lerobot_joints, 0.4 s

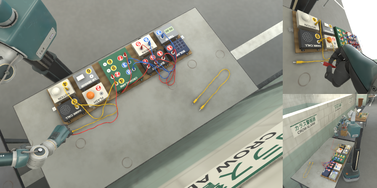R joints 13 100 -54 118 -51 44 63, 282 -313 175, 18 3 -98, -24 97 -2, 1, tips 18 35 106, 19 55 109, 6 45 63, -10 43 56, -22 42 51. Torso joints 870. Base. Camera 639 -186 1187, -10 22 -97, 91 42 0
{"j1.pos": 13.3, "j2.pos": 100.0, "j3.pos": -54.5, "j4.pos": 118.4, "j5.pos": -50.6, "j6.pos": 43.5, "j7.pos": 62.6, "grip.pos": 1, "thumb_x.pos": 17.5, "thumb_y.pos": 34.6, "thumb_z.pos": 106.2, "index_x.pos": 19.0, "index_y.pos": 55.3, "index_z.pos": 108.6, "middle_x.pos": 6.5, "middle_y.pos": 45.4, "middle_z.pos": 62.7, "ring_x.pos": -9.8, "ring_y.pos": 42.9, "ring_z.pos": 55.5, "little_x.pos": -22.1, "little_y.pos": 42.2, "little_z.pos": 50.6, "t1.pos": 870.4, "forward.pos": 0.0, "left.pos": 0.0, "turn_left.pos": 0.0}

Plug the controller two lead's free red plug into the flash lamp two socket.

{"j1.pos": 13.2, "j2.pos": 105.3, "j3.pos": -63.5, "j4.pos": 133.9, "j5.pos": -41.2, "j6.pos": 4.3, "j7.pos": 58.0, "grip.pos": 0, "thumb_x.pos": 19.4, "thumb_y.pos": 50.5, "thumb_z.pos": 97.2, "index_x.pos": 21.7, "index_y.pos": 39.8, "index_z.pos": 98.0, "middle_x.pos": 6.5, "middle_y.pos": 45.4, "middle_z.pos": 62.2, "ring_x.pos": -9.9, "ring_y.pos": 43.0, "ring_z.pos": 55.3, "little_x.pos": -21.6, "little_y.pos": 41.7, "little_z.pos": 51.1, "t1.pos": 870.3, "forward.pos": 0.1, "left.pos": 0.0, "turn_left.pos": 0.0}
